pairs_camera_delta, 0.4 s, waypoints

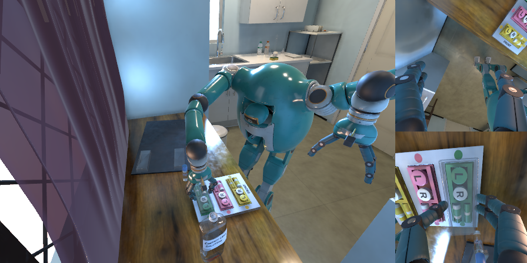R 19 253 783, 10 82 57, -96 22 -16, 49, tips 0 -33 145, 12 33 146, -12 33 146. L 418 95 565, 2 85 53, -68 -37 63, 126, tips 0 75 145, 12 -74 147, -12 -74 147. Base. Camera 689, -2 -85 -53

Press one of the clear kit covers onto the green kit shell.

R: position x=+0 y=+5 z=+4 rotation rx=+0.0 ry=+0.0 rz=+0.1 grip=-15 thumb thumb_x=+0 thumb_y=+35 thumb_z=-14 index index_x=+0 index_y=-28 index_z=-8 middle middle_x=+0 middle_y=-29 middle_z=-8 | L: position x=+0 y=+0 z=+0
